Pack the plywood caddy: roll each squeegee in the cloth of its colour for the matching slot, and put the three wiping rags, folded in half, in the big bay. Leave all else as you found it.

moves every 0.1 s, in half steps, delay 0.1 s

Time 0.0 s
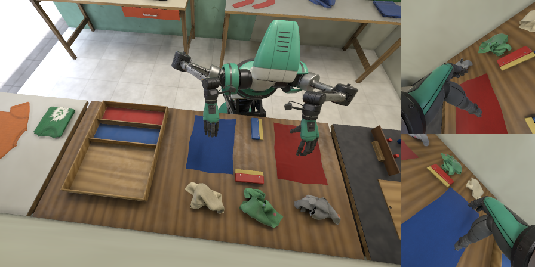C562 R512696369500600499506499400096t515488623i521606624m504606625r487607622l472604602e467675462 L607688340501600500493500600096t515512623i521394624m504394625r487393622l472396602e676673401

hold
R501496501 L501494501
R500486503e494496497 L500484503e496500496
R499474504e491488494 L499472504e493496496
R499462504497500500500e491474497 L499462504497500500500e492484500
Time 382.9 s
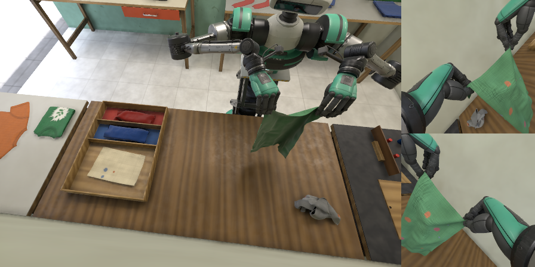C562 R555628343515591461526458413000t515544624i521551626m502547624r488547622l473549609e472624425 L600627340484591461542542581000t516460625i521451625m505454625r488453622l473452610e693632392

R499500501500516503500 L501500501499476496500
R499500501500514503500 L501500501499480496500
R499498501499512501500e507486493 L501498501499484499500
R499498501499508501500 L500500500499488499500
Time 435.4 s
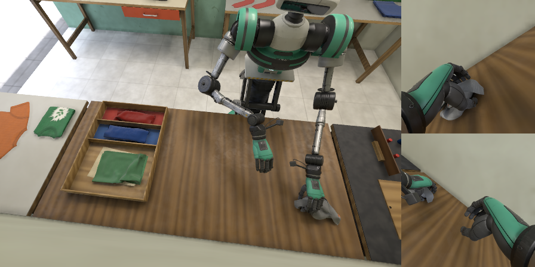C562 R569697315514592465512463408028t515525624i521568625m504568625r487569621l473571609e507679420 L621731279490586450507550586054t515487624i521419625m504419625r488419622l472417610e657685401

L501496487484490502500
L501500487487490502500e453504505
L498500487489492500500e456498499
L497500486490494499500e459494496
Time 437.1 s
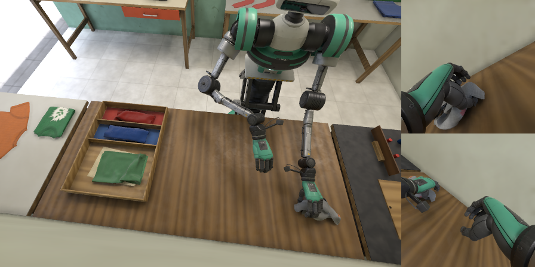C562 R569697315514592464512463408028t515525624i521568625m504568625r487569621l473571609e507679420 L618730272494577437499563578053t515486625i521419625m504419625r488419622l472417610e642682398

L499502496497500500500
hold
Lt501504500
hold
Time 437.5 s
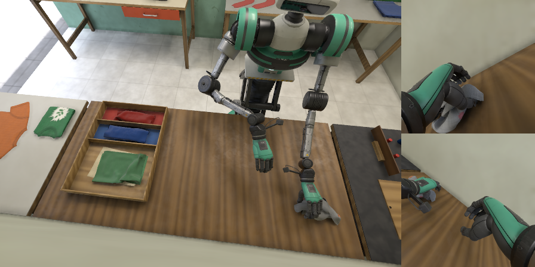C562 R569697315514592464512463408028t515525624i521568625m504568625r487569621l473571609e507679420 L618730271494577436499564577053t515487625i521419625m504419625r488419622l472417610e643680396

Lt501500500i500503500m500503500r500503500l500502500
L499502501t500496500i500505500m500505500r500505500l500504500
L494502503
L490500504t500496500i500505500m500505500r500505500l500504500
L490496507t500496500i500504500m500505500r500506500l500504500e503508508
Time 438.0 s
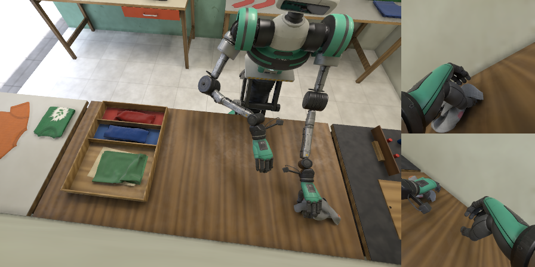C562 R569697315514592465512463408028t515525624i521568625m504568625r487569621l473571609e507679420 L617731271494577436499564577045t515483624i521423625m504423625r488423622l472420609e642681397

L492492509t500496500i500504500m500505500l500504500e504510510
L494492509t500496500i500504500m500505500r500506500l500504500e503510511
L494490506t500496500i500504500m500505500r500506500l500504500e500510511
L494488506t500496500i500504500m500505500r500506500l500504500e502510510
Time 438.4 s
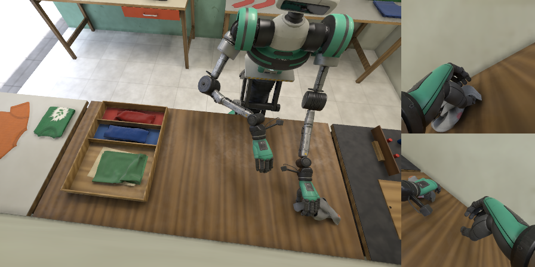C562 R569697315514592464512463408028t515525624i521568625m504568625r487569621l473571609e507679420 L615730273494577436499564577035t515479625i521428625m504429625r488430622l472425609e643683399

L496490504t500495500i500504500m500505500r500506500l500505500e503510508
L497490506t500495500i500504500m500505500r500506500l500505500e506508508
L500492506t500495500i500504500m500505500r500506500l500505500e507508507
L500492506t500495500i500504500m500505500r500506500l500505500e510506507
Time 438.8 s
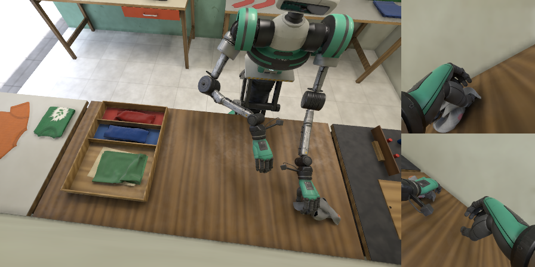C562 R569697315514592465512463408028t515525624i521568625m504568625r487569621l473571609e507679420 L615728274494577436499564577024t515474625i521433625m504436625r488438622l472431610e644685401

L500496506t500495500i500504500m500505500r500506499l500506500e511506506
L500496506t500495500i500504500m500505500r500506499l500506500e511504503
L500498506t500495500i500504500m500505500r500506500l500506500e511504503
L499498504t500495500i500504500m500505500l500506500e510502501
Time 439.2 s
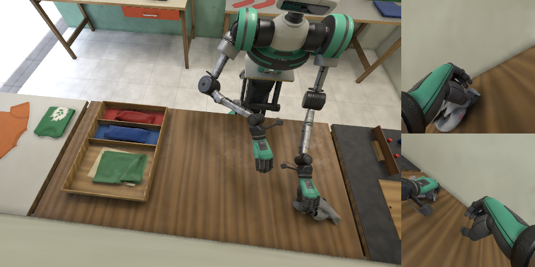C562 R569697315514592465512463408028t515525624i521568625m504568625r487569621l473571609e507679420 L615727275494577436499564577013t515468625i521438625m504442625r488445621l472438610e646686402

L500502506t500495500i500504500m500505500r500505500l500506500e509504503
L500502506t500495500i500504500m500505500r500505500l500506500
L500502506t500494500i500504500m500505500r500505500l501506500
Lt500494500i500504500m500505500l501506500
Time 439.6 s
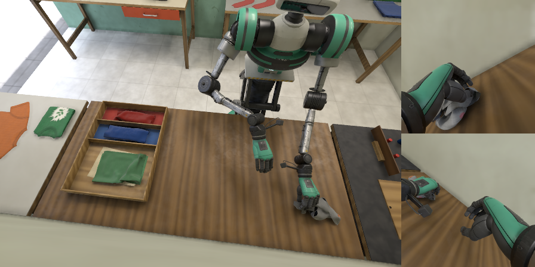C562 R569697315514592465512463408028t515525624i521568625m504568625r487569621l473571609e507679420 L615727276494577436499564577002t515462625i521443625m504448625r488451622l472445610e647686402

Lt500494500i500504500m500505500
Lt500493499i500505500
Lt500492499i500506500
Lt500497499i500507499
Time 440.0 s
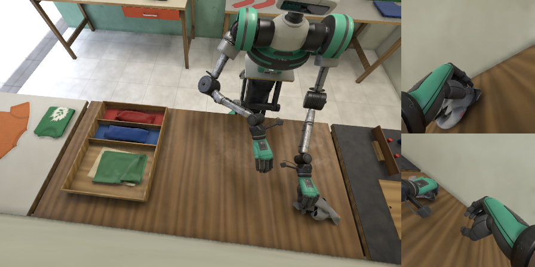C562 R569697315514592465512463408028t515525624i521568625m504568625r487569621l473571609e507679420 L615727276494577436499564577000t515460626i521445626m504450627r488453622l473450610e647686402

Li500508498
Lt501481494i499511496m501506497
Lt503468488i498516494m501509495
Lt504458481i497520490m501511493
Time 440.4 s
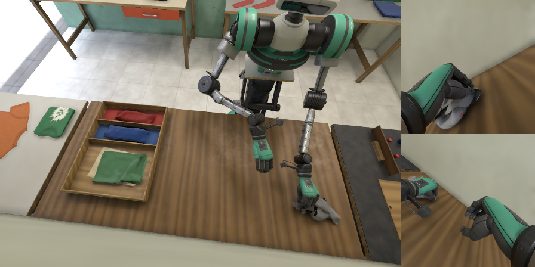C562 R569697315514592465512463408028t515525624i521568625m504568625r487569621l473571609e507679420 L615727276494577436499564577000t515461626i522448626m504451627r488453622l473450610e647686402

hold
Li494520491
Li496522490
hold
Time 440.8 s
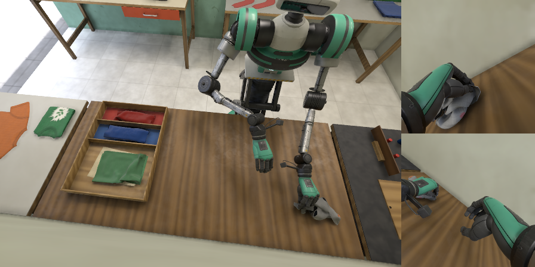C562 R569697315514592465512463408028t515525624i521568625m504568625r487569621l473571609e507679420 L615727276494577436499564577000t515456625i522446627m508450627r488453622l473450610e647686402

hold
R497498503 L501496501
R492498506503498497500 L504486501
R486498509504494496500 L507474501503502500500
R480496512506492494500 L507462501503504500500
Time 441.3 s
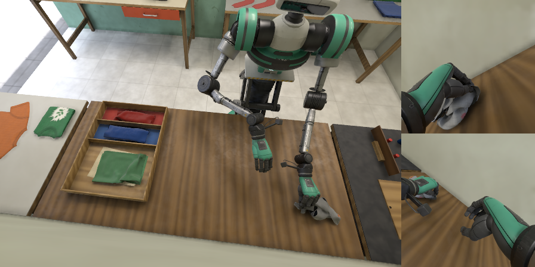C562 R568697316516593466513464408028t515525624i521568625m504568625r487569621l473571609e505679421 L615725276494577436499564577000t514457625i522446627m508450627r488453622l473451610e649687403

R475494517507490490500 L510452501504506499500
R469494520510490487500 L510444504506508500500
R468492522510488487500 L510438507506508500500
R468492522511486489500 L507438510506508500500
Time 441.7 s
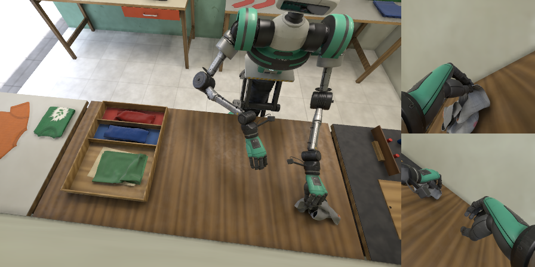C562 R563695320525593473517468407028t515525624i521568625m504568625r487569621l473571609e498675424 L617714277491579439503561579000t514457625i522446627m508450627r488453622l473451610e659686402

R469492523511486489500 L504438510506508500500
R471492522510488487500 L503438511506510500500
R473492522508490489500 L502438513506510500500
R473492522510490490500 L503436514506512500500
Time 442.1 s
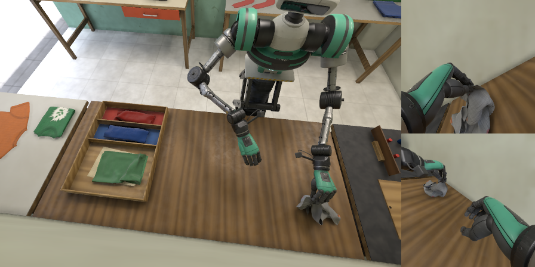C562 R557694325535592482523473406028t515525624i521568625m504568625r487569621l473571609e491671428 L618702280488581443508558581000t514457625i522446627m508449627r488453622l473451610e669682400

R475492520510490490500 L500438517506512500500
R475492520510488490500 L500436520504512499500e545468488
R476492519510488490500 L499438521504512499500
R476492519510490490500 L500438523503512500500
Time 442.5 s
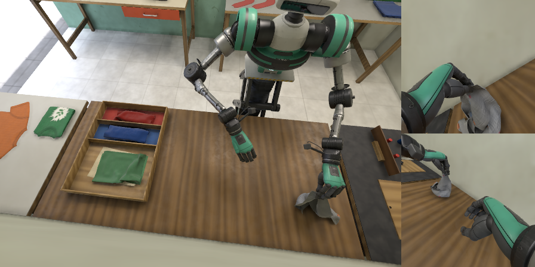C562 R552692329542590491528477407028t515525624i521568625m504568625r487569621l473571609e487668431 L618689284485583447516555582000t514457625i522446627m508449627r488453622l473451610e678676398

R478494520513490490500 L499440524506512500500
R478494520513490490500 L500440525506512500500
R479492519510490490500 L499440527504514499500
R482494519510490490500 L498444528504514499500
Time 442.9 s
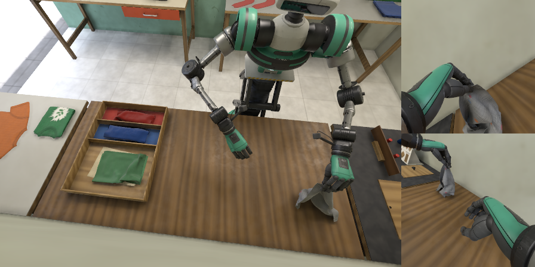C562 R548691334549587501533482407028t515525624i521568625m504568625r487569621l473571609e485666433 L618678289481585451523552582000t514457625i522446627m508449627r488453622l473451610e684671397

R482494519510490490500 L496446530504512499500
R480492517510488490500 L498446531506512500500
R482492519508488491500 L496448530504514499500
R482492519510490493500 L495450531504514499500
